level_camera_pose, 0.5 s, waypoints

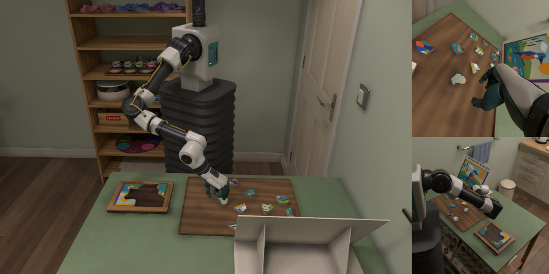R 37 817 999, -4 100 1, 98 4 -18, 26, tips 15 18 124, 15 75 125, 6 43 74, -10 40 66, -21 39 60. Base. Camera 898, 0 48 88, 100 1 0
R509704500496600501598504482026t500500500i500500500m500500500r500500500l500500500 B500500500

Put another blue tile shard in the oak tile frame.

R522706483500600500570500428027m500500499l501500500
